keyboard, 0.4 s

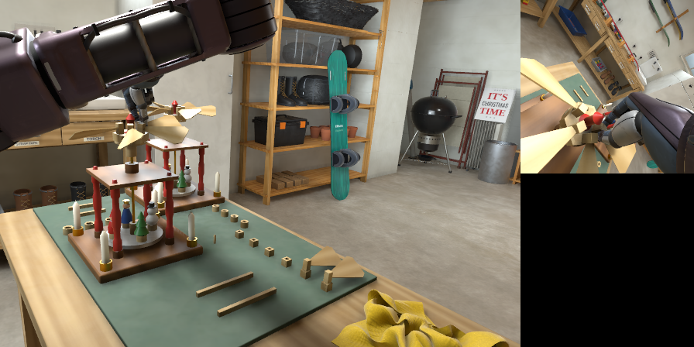R -246 125 824, 13 97 19, -70 -5 72, 1, tips 13 30 105, 14 50 106, 6 37 55, -8 35 49, -18 34 44. Base. Camera 422, 1 26 96, 100 -6 0

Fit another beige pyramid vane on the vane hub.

> d4 s5 e15 x1 thumb 1 0 0
